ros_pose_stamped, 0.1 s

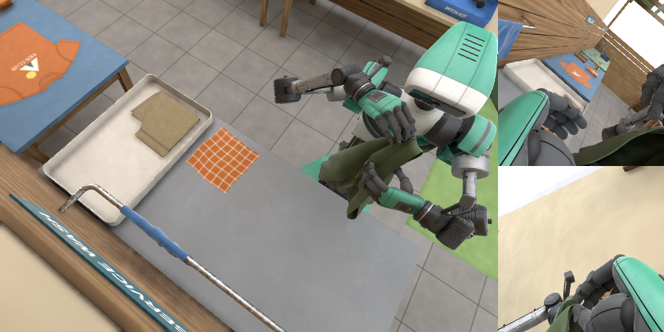R 387 -59 641, 24 85 -48, 44 34 83, 0, tips 15 47 120, 20 59 125, 5 53 123, -12 52 122, -28 54 109. L 445 -52 552, -74 -62 -25, -64 77 -1, 44, tips 15 -17 124, 21 -76 125, 4 -76 125, -12 -77 122, -28 -79 109. Base. Camera 925 -212 1234, -37 -18 -91, -56 83 6
right_pose: {position: {x: 0.3868, y: -0.0590, z: 0.6407}, orientation: {x: -0.260, y: -0.819, z: -0.512, w: 0.016}}
right_gripper: {position: 0.0000}
right_thumb: {thumb_x: 0.0151, thumb_y: 0.0471, thumb_z: 0.1202}
right_index: {index_x: 0.0201, index_y: 0.0590, index_z: 0.1253}
right_middle: {middle_x: 0.0046, middle_y: 0.0529, middle_z: 0.1229}
right_ring: {ring_x: -0.0123, ring_y: 0.0521, ring_z: 0.1218}
right_little: {little_x: -0.0278, little_y: 0.0539, little_z: 0.1090}
left_pose: {position: {x: 0.4454, y: -0.0520, z: 0.5521}, orientation: {x: 0.268, y: -0.745, z: 0.210, w: 0.573}}
left_gripper: {position: 0.0438}
left_thumb: {thumb_x: 0.0151, thumb_y: -0.0174, thumb_z: 0.1243}
left_index: {index_x: 0.0208, index_y: -0.0761, index_z: 0.1253}
left_middle: {middle_x: 0.0042, middle_y: -0.0764, middle_z: 0.1254}
left_ring: {ring_x: -0.0123, ring_y: -0.0769, ring_z: 0.1216}
left_little: {little_x: -0.0277, little_y: -0.0790, little_z: 0.1091}
base: {forward: 0.0000, left: 0.0000, turn_left: 0.000}

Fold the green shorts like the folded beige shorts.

right_pose: {position: {x: 0.3865, y: -0.0591, z: 0.6412}, orientation: {x: -0.260, y: -0.818, z: -0.512, w: 0.016}}
right_thumb: {thumb_x: 0.0197, thumb_y: 0.0725, thumb_z: 0.1052}
right_index: {index_x: 0.0196, index_y: 0.0367, index_z: 0.1154}
right_middle: {middle_x: 0.0046, middle_y: 0.0479, middle_z: 0.1203}
right_ring: {ring_x: -0.0123, ring_y: 0.0524, ring_z: 0.1218}
right_little: {little_x: -0.0277, little_y: 0.0544, little_z: 0.1090}
left_pose: {position: {x: 0.4474, y: -0.0543, z: 0.5407}, orientation: {x: 0.269, y: -0.745, z: 0.211, w: 0.573}}
left_thumb: {thumb_x: 0.0147, thumb_y: -0.0177, thumb_z: 0.1243}
left_ring: {ring_x: -0.0124, ring_y: -0.0774, ring_z: 0.1216}
left_little: {little_x: -0.0276, little_y: -0.0791, little_z: 0.1091}
base: {forward: -0.0001, left: 0.0000, turn_left: 0.000}
